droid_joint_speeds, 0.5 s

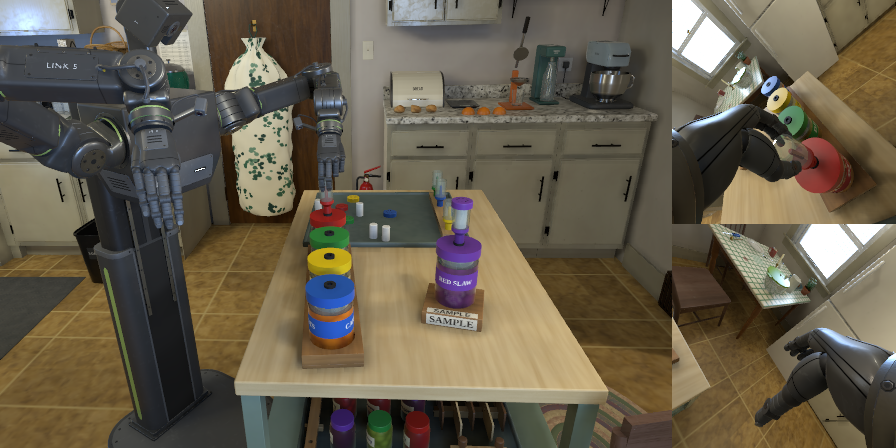R joints 157 54 -140 117 87 -81 88, 478 -308 1185, 0 0 -100, 79 -62 0, 81, tips 13 -10 103, 18 89 104, 3 90 105, -11 90 102, -24 88 86. L joints 121 69 -116 128 100 -49 1, 423 172 1071, 0 0 -100, -56 83 0, 29, tips 13 -18 104, 20 -59 106, 5 -59 105, -9 -36 47, -18 -35 43. Torso joints 744. Base. Camera 1059 -750 1447, -51 77 -39, 84 54 -2

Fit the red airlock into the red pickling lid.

[0.00, 0.00, 0.00, 0.00, 0.00, 0.00, 0.00, 0.00, 0.000, 0.000, 0.000, 0.000, 0.000, 0.000, 0.000, 0.000, 0.000, 0.000, 0.000, 0.000, 0.000, 0.000, 0.000, 0.01, 0.00, 0.01, 0.00, 0.01, -0.01, 0.00, 0.49, 0.000, 0.013, 0.000, 0.000, -0.014, 0.000, 0.000, -0.014, 0.000, 0.000, 0.002, 0.007, 0.001, 0.002, 0.006, 0.000, 0.000, 0.000, 0.000]
